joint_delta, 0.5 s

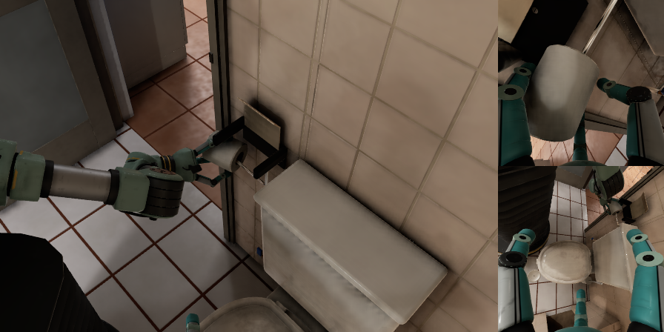R joints 81 42 -58 97 153 -102 70, 463 -92 526, -20 71 -68, 94 34 7, 142, tips 0 -82 147, 71 41 147, -71 41 147. L joints 67 7 135 97 159 108 89, 473 566 199, 88 37 -30, 27 -90 -33, 85, tips 0 36 147, 70 -38 146, -29 -20 146. Torso joints 207. Camera 562 -265 1207, -1 63 -78, 100 2 0

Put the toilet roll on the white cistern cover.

L494522523533523508506485t500500500i490503503m509499498
